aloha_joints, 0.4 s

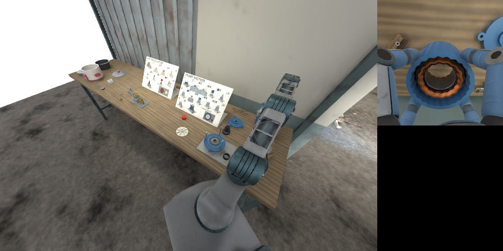R joints 68 -7 53 45 0 81 -46, 377 -608 132, 0 0 -100, 97 -25 0, 96, tips 0 -57 157, 57 0 157, 0 58 157, -58 0 157. Torso joints 582. Base. Camera 13 130 733, 62 -26 -74, -39 -92 0
[1.186, -0.126, 0.929, 0.793, -0.003, 1.421, -0.803, 0.60, 0.000, -0.057, 0.157, 0.057, 0.000, 0.157, 0.000, 0.058, 0.157, -0.058, 0.000, 0.157, 0.582, 0.000, 0.000, 0.000]

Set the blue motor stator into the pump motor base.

[1.209, -0.269, 0.609, 1.207, -0.003, 1.324, -0.683, 0.50, 0.000, -0.026, 0.149, 0.007, 0.000, 0.140, 0.000, 0.008, 0.140, -0.010, 0.000, 0.141, 0.582, 0.000, 0.000, 0.000]
